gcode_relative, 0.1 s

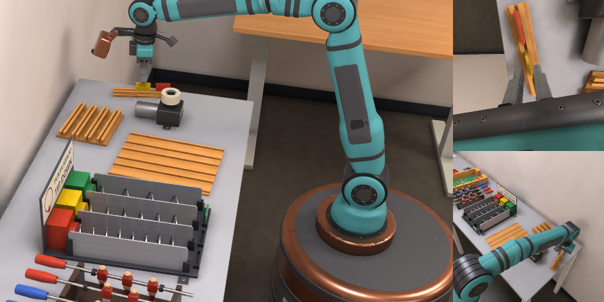R 794 64 867, 0 0 -100, -40 92 0, 18. Base. Camera 51 1907 2013, 20 -79 -58, -95 -30 9

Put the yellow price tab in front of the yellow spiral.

G91 G1 X0.2 Y0.0 Z-5.7
